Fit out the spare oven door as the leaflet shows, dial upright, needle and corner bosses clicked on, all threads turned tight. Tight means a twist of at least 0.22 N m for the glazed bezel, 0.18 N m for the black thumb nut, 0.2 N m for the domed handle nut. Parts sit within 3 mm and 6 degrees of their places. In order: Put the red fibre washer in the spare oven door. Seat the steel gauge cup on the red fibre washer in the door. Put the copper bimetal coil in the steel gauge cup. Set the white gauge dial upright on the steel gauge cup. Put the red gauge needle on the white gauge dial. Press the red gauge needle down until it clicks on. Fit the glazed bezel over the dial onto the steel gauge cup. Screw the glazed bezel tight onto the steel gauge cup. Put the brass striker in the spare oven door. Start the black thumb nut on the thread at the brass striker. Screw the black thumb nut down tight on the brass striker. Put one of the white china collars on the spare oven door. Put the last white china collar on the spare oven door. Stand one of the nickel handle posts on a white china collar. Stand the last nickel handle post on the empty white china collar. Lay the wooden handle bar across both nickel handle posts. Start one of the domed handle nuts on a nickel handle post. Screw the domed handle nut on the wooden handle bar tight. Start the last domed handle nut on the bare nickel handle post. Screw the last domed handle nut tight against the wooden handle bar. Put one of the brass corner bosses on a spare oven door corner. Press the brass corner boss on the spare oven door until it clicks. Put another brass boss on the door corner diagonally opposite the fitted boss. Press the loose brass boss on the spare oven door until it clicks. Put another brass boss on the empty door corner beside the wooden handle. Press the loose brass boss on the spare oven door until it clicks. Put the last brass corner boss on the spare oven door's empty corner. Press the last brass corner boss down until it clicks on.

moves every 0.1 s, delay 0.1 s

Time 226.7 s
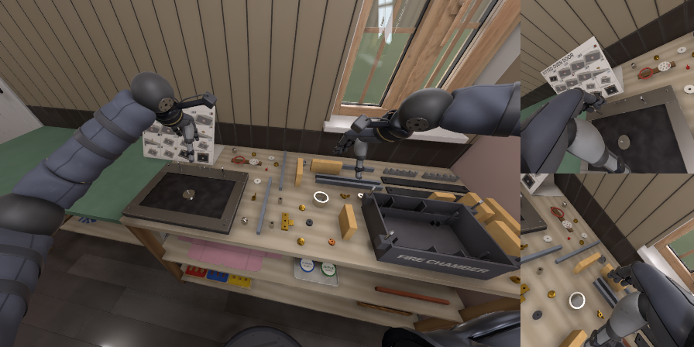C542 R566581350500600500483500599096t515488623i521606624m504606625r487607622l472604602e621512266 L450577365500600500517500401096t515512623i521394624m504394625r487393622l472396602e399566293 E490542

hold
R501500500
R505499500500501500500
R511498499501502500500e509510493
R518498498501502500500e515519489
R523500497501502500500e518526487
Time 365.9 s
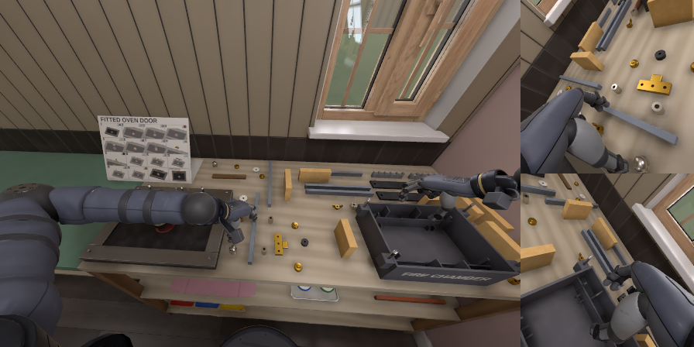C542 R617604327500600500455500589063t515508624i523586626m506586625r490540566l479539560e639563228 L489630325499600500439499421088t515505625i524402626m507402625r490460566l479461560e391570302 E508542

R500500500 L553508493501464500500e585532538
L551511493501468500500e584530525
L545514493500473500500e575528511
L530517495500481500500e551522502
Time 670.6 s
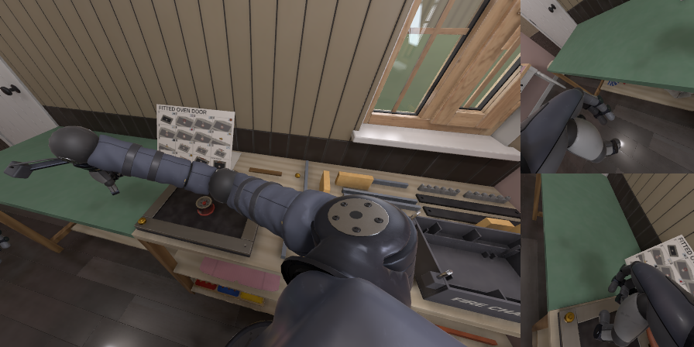C542 R392596341499600499440500580018t517524606i517570607m507544574r490540566l479539560e480585331 L335612299500600500560500420030t515476625i524431625m506431626r490460566l479461560e382574207 E449542

B500500476
R501500501 L501500502 B500500469
B500500462
R501500501 L501500501 B500500455
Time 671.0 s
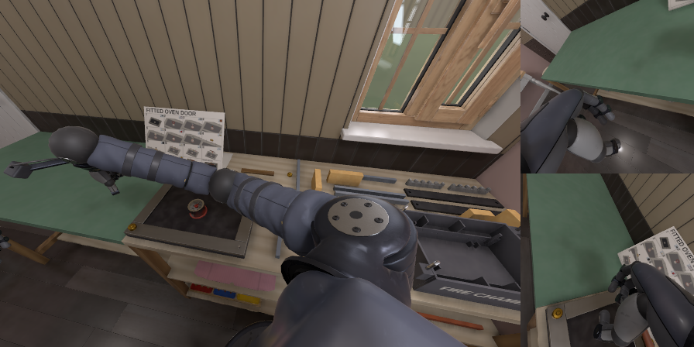C542 R392596341499600500440500580018t517524606i517570607m507544574r490540566l479539560e480585331 L335612299500600500560500420030t515476625i524431625m506431626r490460566l479461560e382574207 E449542

B500500448
R501500501 L501500501 B500500443
B500500437
L501499501 B500500432
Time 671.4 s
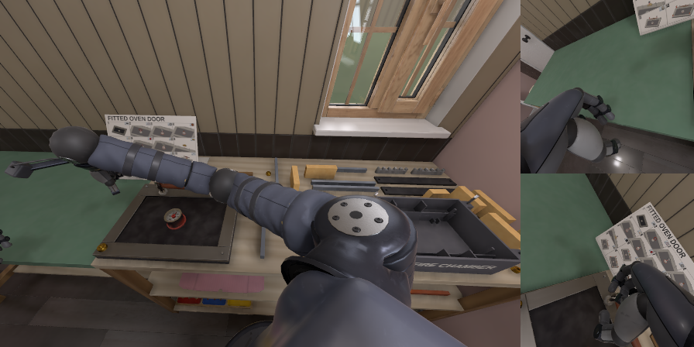C542 R392596342499600500440500580018t517524606i517570607m507544574r490540566l479539560e480585331 L335612300500600500560500420030t515476625i524431625m506431626r490460566l479461560e382574207 E449542

R501500500 B500500427
B500500424
R501500500500501500500 B500500421
R501499500 B500500418
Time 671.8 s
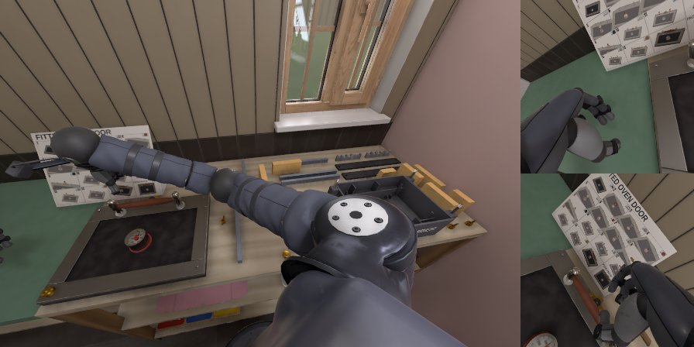C542 R393596342499600499440500580018t517524606i517570607m507544574r490540566l479539560e480585331 L336612300500600500560500420030t515476625i524431625m506431626r490460566l479461560e382574208 E449542

R501499500 L501500500 B500500416
B500500415
B500500416
B500500416
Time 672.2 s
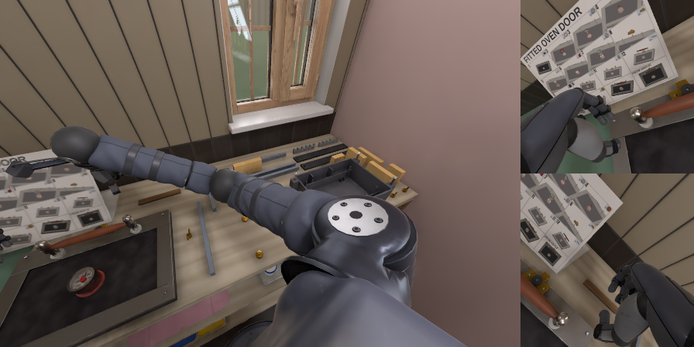C542 R393596342499600499441500581018t517524606i517570607m507544574r490540566l479539560e480585331 L336612300500600500560500420030t515476625i524431625m506431626r490460566l479461560e382574207 E449542

B500500417
B500500419
B500500422
B500500426
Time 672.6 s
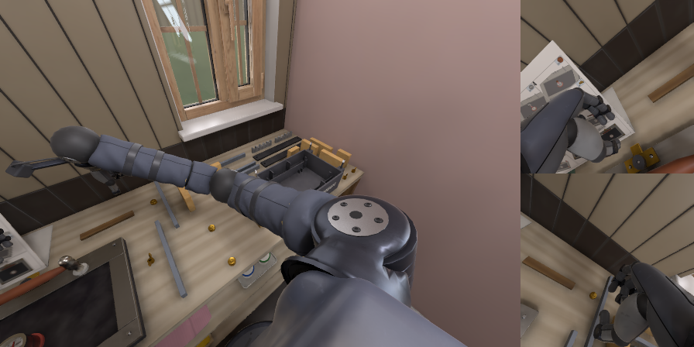C542 R393596342499600499441500580018t517524606i517570607m507544574r490540566l479539560e480585331 L336612300500600500560500420030t515476625i524431625m506431626r490460566l479461560e382574207 E449542

B500500430
B500500435
B500500440
R500500499 B500500446
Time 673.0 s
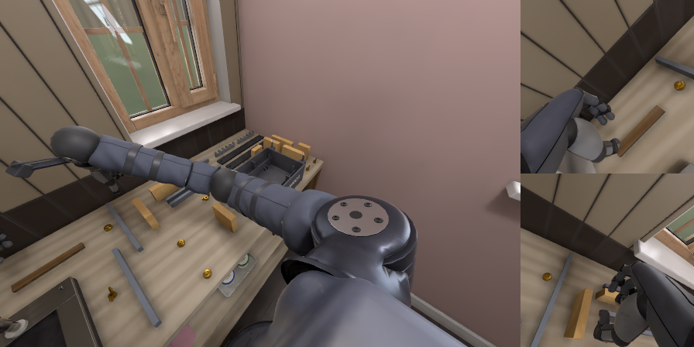C542 R393596342499600499441500580018t517524606i517570607m507544574r490540566l479539560e480585331 L336612300500600500560500420030t515476625i524431625m506431626r490460566l479461560e382574207 E449542

R499500499 L499500499 B500500453
B500500460
B500500467
R500499499 L500499498 B500500474
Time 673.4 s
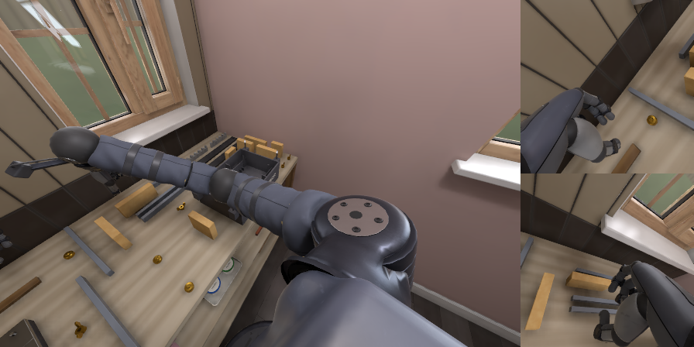C542 R392596342499600499441500581018t517524606i517570607m507544574r490540566l479539560e479585331 L335612300500600500560500420030t515476625i524431625m506431626r490460566l479461560e382574207 E449542

R500499499 B500500481
R499499499500499500500 B500500489
R499500498 L499500498
hold
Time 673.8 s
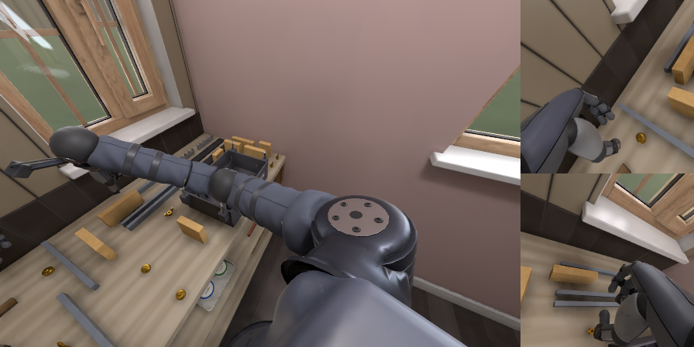C542 R392596342499600499441500580018t517524606i517570607m507544574r490540566l479539560e480585331 L335611299500600500560500420030t515476625i524431625m506431626r490460566l479461560e382574207 E449542

hold
hold
L501500501
hold
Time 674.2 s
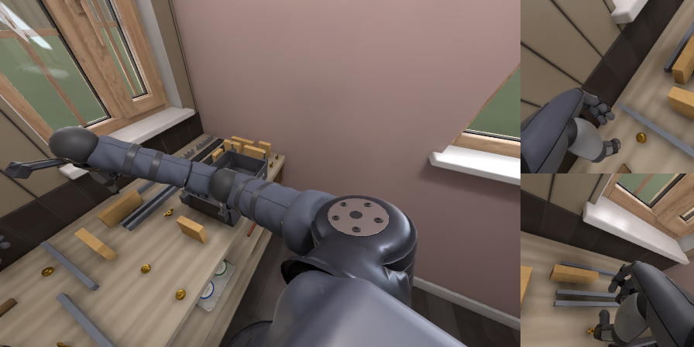C542 R392596341499600499440500580018t517524606i517570607m507544574r490540566l479539560e479585331 L335612299500600500560500420030t515476625i524431625m506431626r490460566l479461560e382574207 E449542

hold
hold
E504500
E521500
E548500
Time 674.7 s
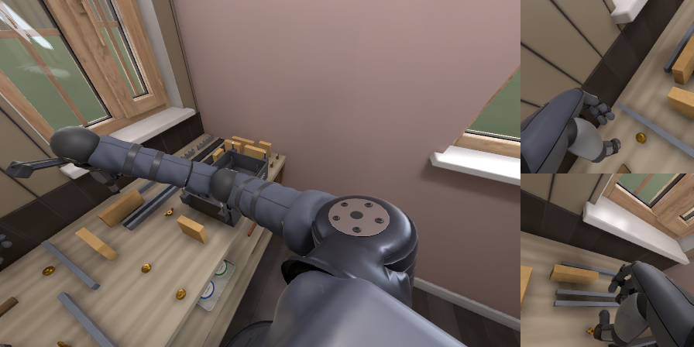C542 R393596342499600499440500580018t517524606i517570607m507544574r490540566l479539560e480585331 L336612300500600500560500420030t515476625i524431625m506431626r490460566l479461560e382574207 E449542

E580500
E611500
E635500
E650500
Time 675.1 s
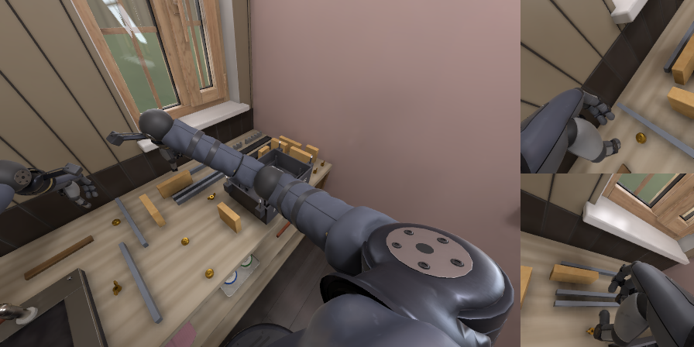C542 R438596372499600500472500596018t517524606i517570607m507544574r490540566l479539560e516585332 L370612352500600500529500404030t515476625i524431625m506431626r490460566l479461560e382574250 E470542

E655500
E651500
E636500
E613500
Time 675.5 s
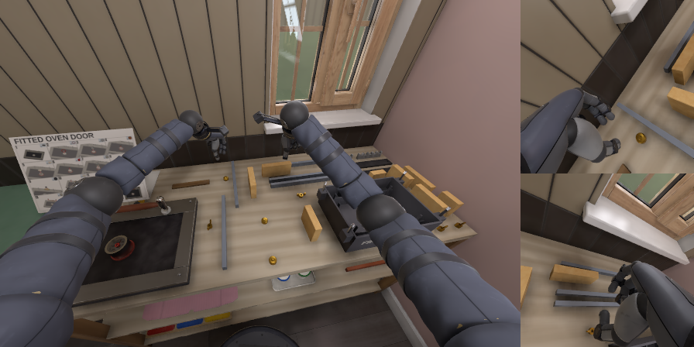C542 R539596380499600500536500593018t517524606i517570607m507544574r490540566l479539560e576585301 L473612406500600500464500407030t515476625i524431625m506431626r490460566l479461560e419574318 E507542

E582500
E548500
hold
hold
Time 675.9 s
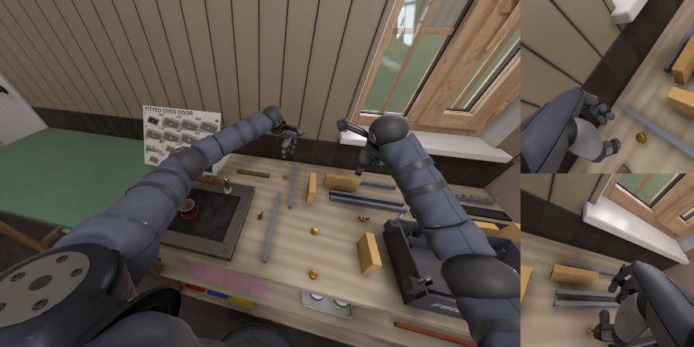C542 R588596358499600501565500576018t517524606i517570607m507544574r490540566l479539560e596585271 L534612405500600500435500424030t515476625i524431625m506431626r490460566l479461560e454574340 E527542

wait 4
Li500499500
Lt500504500i499493501m500505497
Lt500516501i497481502m499518484
Lt500528500i496471500m499523468
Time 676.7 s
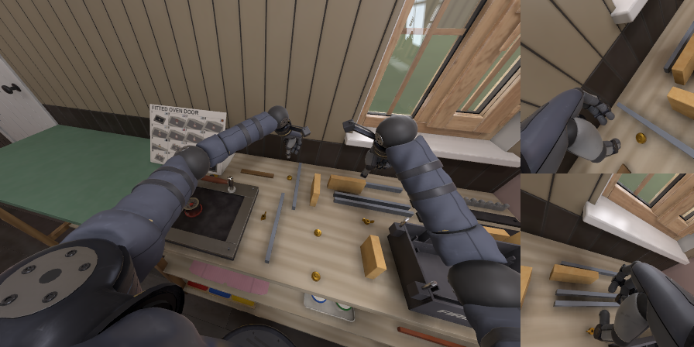C542 R590596357499600501567500575018t517524606i517570607m507544574r490540566l479539560e596585270 L537612405500600500434500425031t515476625i524429626m506432625r490460566l479461560e456574341 E528542

Lt500531498i494472497m500518459
Li494482496m501508470
Lm501500484
Lt500503499m501500492
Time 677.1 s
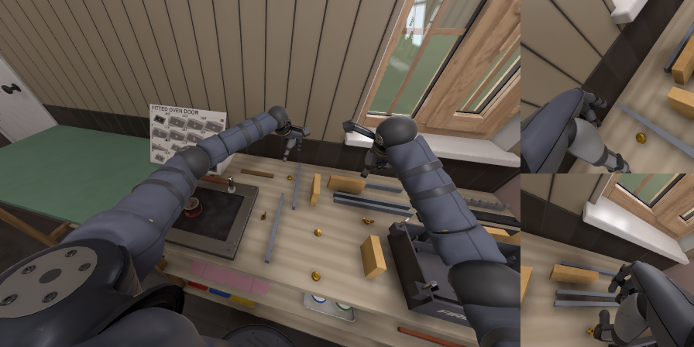C542 R590596357499600501567500575018t517524606i517570607m507544574r490540566l479539560e596585270 L537612405500600500434500425067t515509624i517396624m505457582r490460566l479461560e456574341 E528542

hold
hold
hold
hold
hold
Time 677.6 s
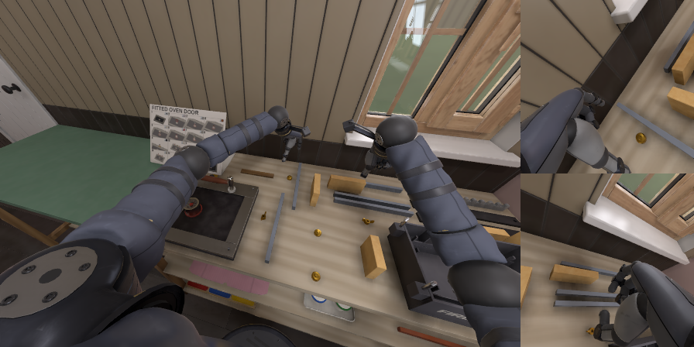C542 R590596357499600501567500575018t517524606i517570607m507544574r490540566l479539560e596585270 L537612405500600500434500425072t515512623i516394624m506457574r490460566l479461560e456574341 E528542

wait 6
R504500490e511500492 L507502491t500488501i499514502
R509501479e521502483 L516504481t500484500i499518498
R515503468500499500500e526507475 L525506470t500485497i500516495
R518504460 L531507462t500489492i500513485
